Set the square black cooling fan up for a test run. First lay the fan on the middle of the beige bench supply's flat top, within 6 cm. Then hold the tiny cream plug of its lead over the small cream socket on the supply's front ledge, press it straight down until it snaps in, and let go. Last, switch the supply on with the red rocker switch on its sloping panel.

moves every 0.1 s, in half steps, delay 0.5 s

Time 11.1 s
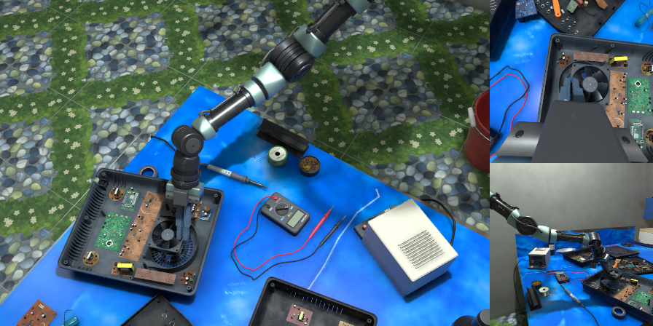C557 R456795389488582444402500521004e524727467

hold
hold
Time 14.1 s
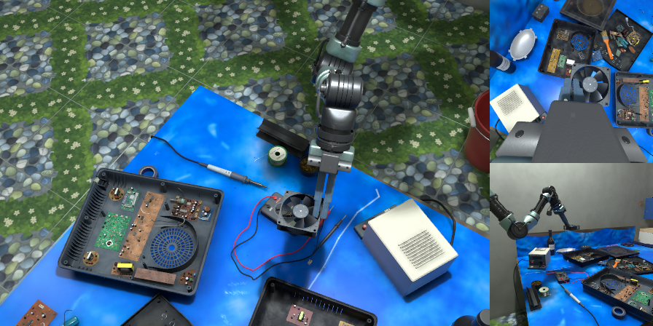C557 R535737371486581444403499524004e547734464

hold
hold
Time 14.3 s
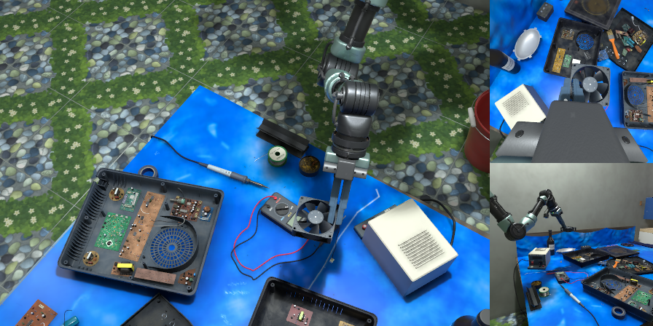C557 R541740370486581443403500524004e550736464

hold
R498498499
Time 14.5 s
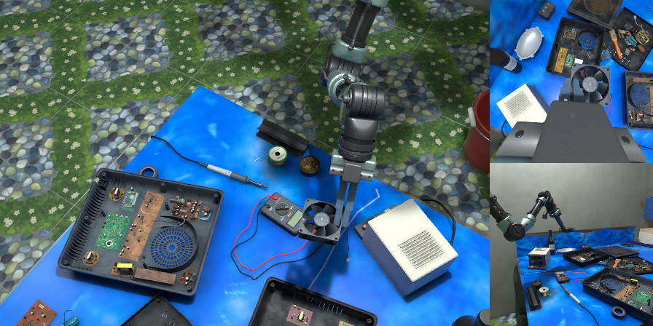C557 R544741369486581443403500524004e552737464

hold
hold
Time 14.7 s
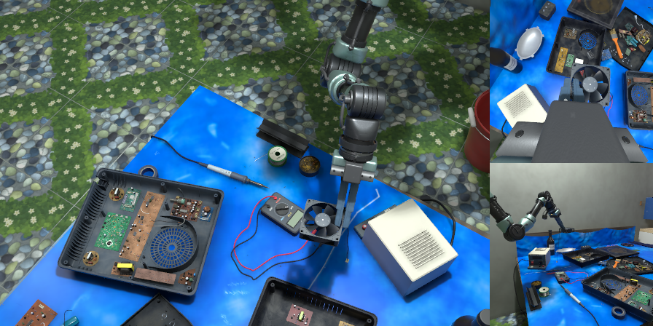C557 R544742369486581443403500524004e552737464

hold
hold
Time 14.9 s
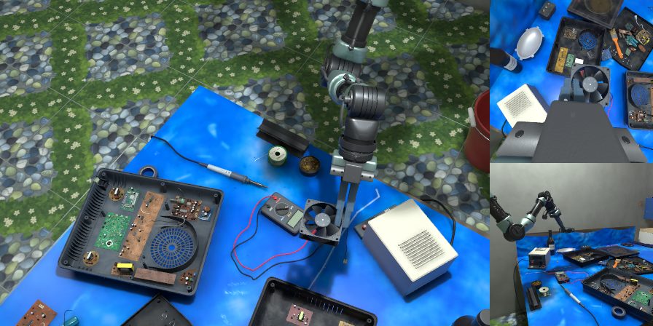C557 R544742369486581443403500524004e552737464

hold
hold
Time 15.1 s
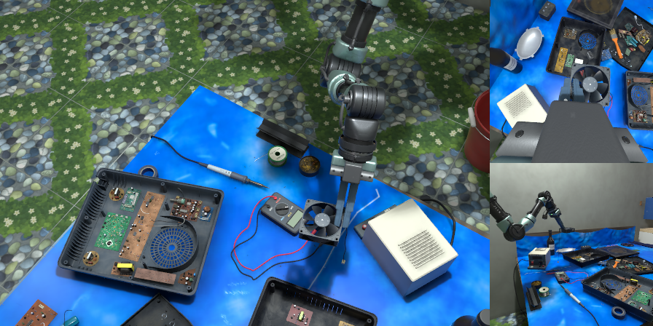C557 R543741369486581443403500524004e552737464

hold
hold
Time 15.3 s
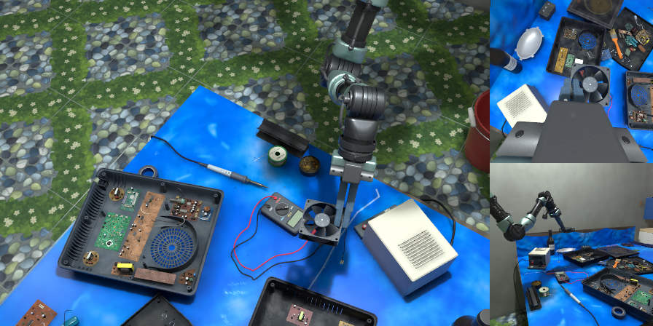C557 R543741369486581443403500524004e552737464

hold
hold
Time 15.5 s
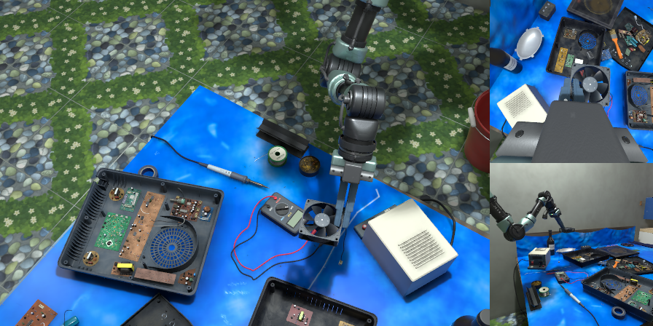C557 R543741369486581443403500524004e552737464

hold
hold
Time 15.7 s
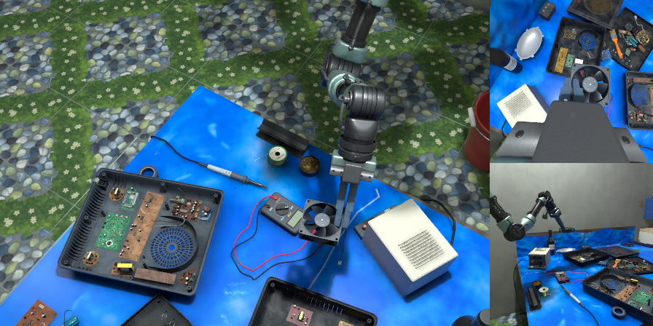C557 R543741369486581443403500524004e552737464

hold
hold
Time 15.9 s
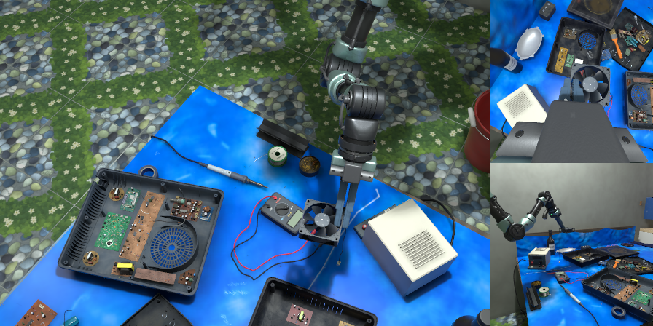C557 R543741369486581443403500524004e552737464

hold
hold
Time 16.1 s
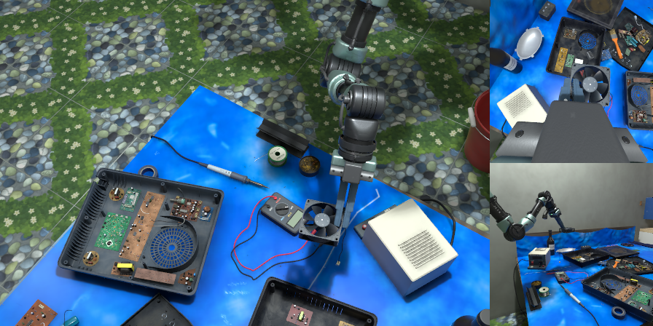C557 R543741369486581443403500524004e552737464

hold
hold
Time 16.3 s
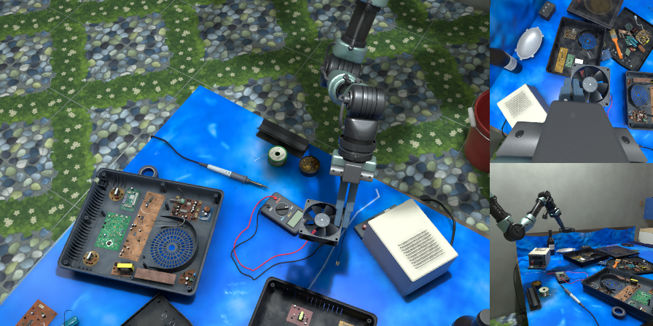C557 R543741369486581443403500524004e552737464

hold
R498504499
R499512497
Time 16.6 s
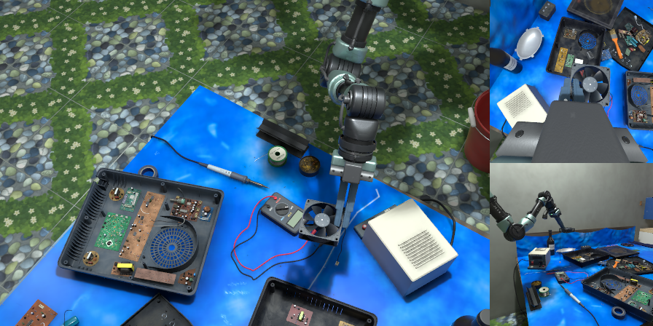C557 R543741369486581443403500524004e552737464

R499524497
R499534497
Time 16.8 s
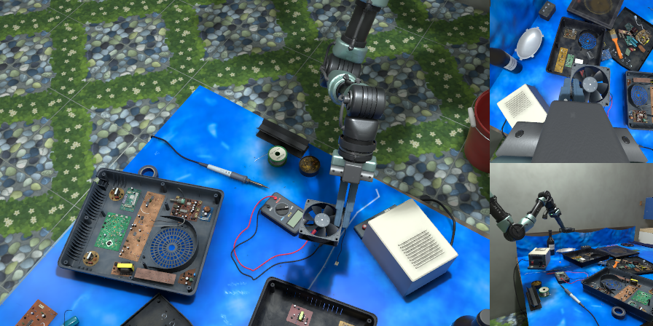C557 R543741369486581443403500524004e552737464

R505540504
R512538518499502502500
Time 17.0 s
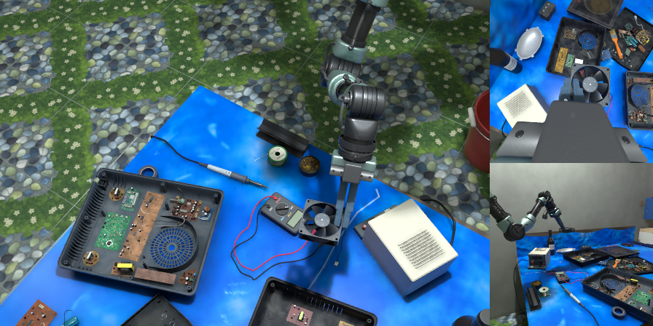C557 R543741369486581443403500524004e552737464

R524532536
R531526551
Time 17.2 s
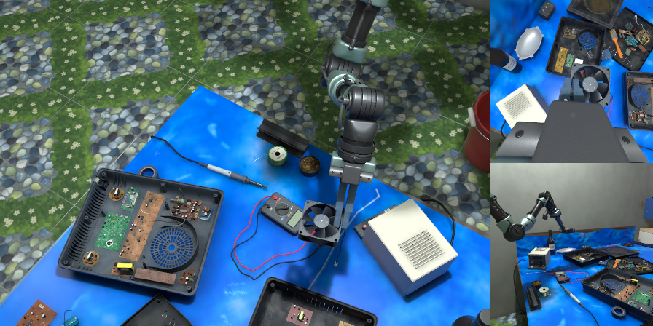C557 R543743369486581443403500524004e552737465

R538522565502500501500
R543522571
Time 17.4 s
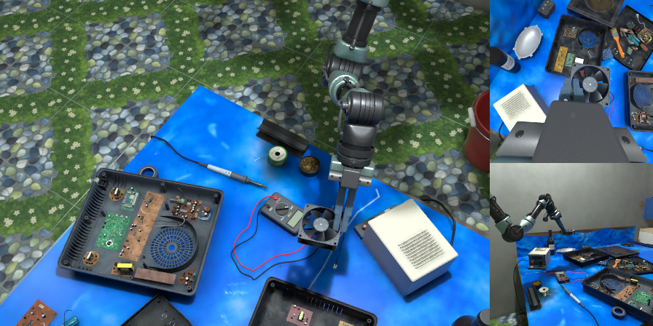C557 R543746369486581443403500524004e553738466

R543526571
R543534569500496500500
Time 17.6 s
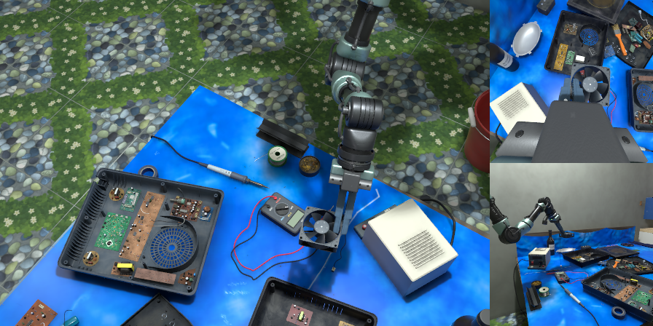C557 R544751370485581443403499524004e556740470

R543542565500490500500
R541546560502482501500
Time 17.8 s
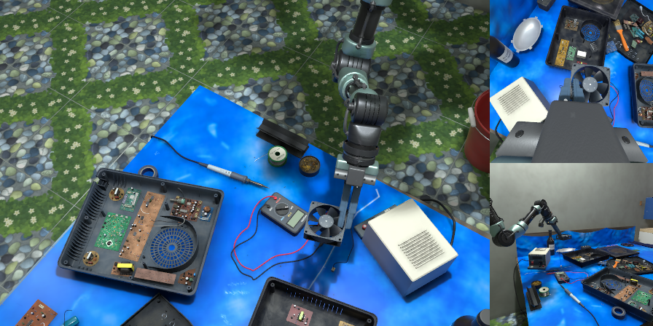C557 R548754376485581443403499525004e562744475

R536548551502472501500
R535550542500464500500
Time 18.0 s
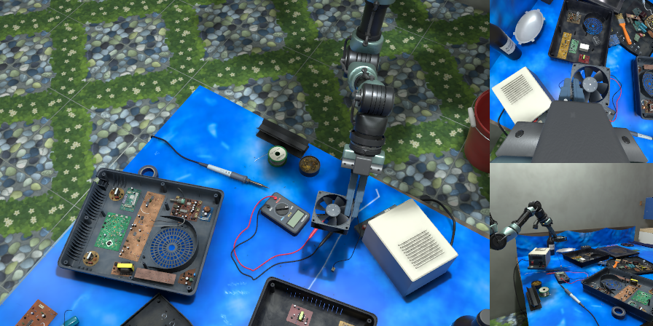C557 R552756384485581443403499524004e569746483

R536544529500454500500
R537534515502446501500
